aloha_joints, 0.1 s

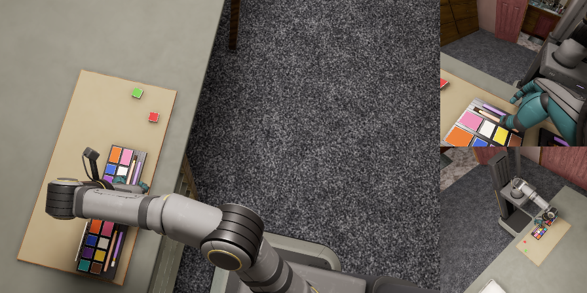R joints 40 43 42 76 136 -97 19, 464 -193 64, 21 -41 -89, -96 9 -27, 17, tips 13 19 105, 13 60 105, 5 36 62. Torso joints 540. Base. Camera 241 -71 1048, 5 -24 -97, -97 -22 1
[0.703, 0.749, 0.725, 1.324, 2.381, -1.698, 0.340, 0.21, 0.013, 0.019, 0.105, 0.013, 0.060, 0.105, 0.005, 0.036, 0.062, 0.540, 0.000, 0.000, 0.000]

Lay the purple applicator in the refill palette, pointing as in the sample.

[0.680, 0.710, 0.731, 1.271, 2.412, -1.877, 0.280, 0.22, 0.013, 0.018, 0.105, 0.013, 0.061, 0.105, 0.005, 0.036, 0.062, 0.540, 0.000, 0.000, 0.000]
